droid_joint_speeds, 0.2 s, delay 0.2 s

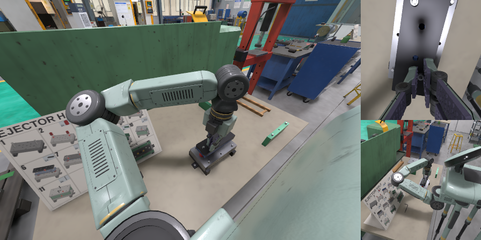R joints -5 105 65 126 63 100 -47, 383 -304 130, 0 0 -100, -98 -18 0, 8. Torso joints 619. Base. Camera 224 -48 505, 61 -42 -67, -57 -82 0

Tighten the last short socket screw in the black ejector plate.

[-0.01, -0.07, -0.04, 0.04, 0.01, 0.01, 2.10, 0.95, 0.003, 0.000, 0.000, 0.00]
